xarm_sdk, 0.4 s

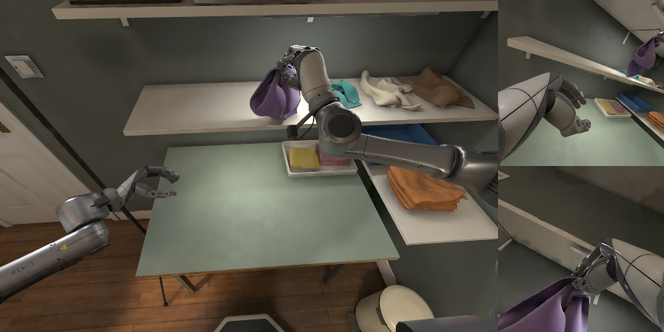R 674 -127 1372, 91 29 -28, 27 9 96, 0, tips 16 38 135, 25 53 135, 7 55 137, -11 52 131. L 529 206 1081, 9 -87 -49, -98 0 -17, 33, tips 15 -26 134, 25 -75 136, 7 -75 135, -11 -76 131. Base. Camera 132 -4 1622, 65 -4 -76, -6 -100 0
right.set_servo_cartesian([674.4, -126.5, 1372.4, 106.5, 0.2, 107.8])
right.set_gripper_position(0)
right.move_thumb(16.4, 38.1, 135.1)
right.move_index(25.1, 53.2, 135.5)
right.move_middle(6.6, 54.7, 136.9)
right.move_ring(-11.3, 51.7, 131.2)
left.set_servo_cartesian([529.0, 206.5, 1080.8, -160.5, -58.6, -106.8])
left.set_gripper_position(270)
left.move_thumb(14.5, -26.0, 134.0)
left.move_index(24.9, -75.0, 135.6)
left.move_middle(6.8, -75.2, 135.5)
left.move_ring(-11.4, -75.5, 130.9)
base.move(0.0, 0.0, 0.0)

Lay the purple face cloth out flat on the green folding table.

right.set_servo_cartesian([633.7, -116.4, 1372.2, 106.0, 0.0, 112.0])
right.move_thumb(18.2, 54.0, 130.1)
right.move_index(22.9, 44.7, 132.1)
right.move_middle(5.9, 47.6, 133.6)
right.move_ring(-11.3, 52.0, 131.2)
left.set_servo_cartesian([529.1, 206.7, 1080.7, -160.6, -58.6, -106.8])
left.set_gripper_position(272)
left.move_thumb(14.6, -25.8, 134.4)
left.move_middle(6.7, -75.6, 135.5)
left.move_ring(-11.5, -75.4, 130.9)
base.move(0.1, 0.0, 0.0)
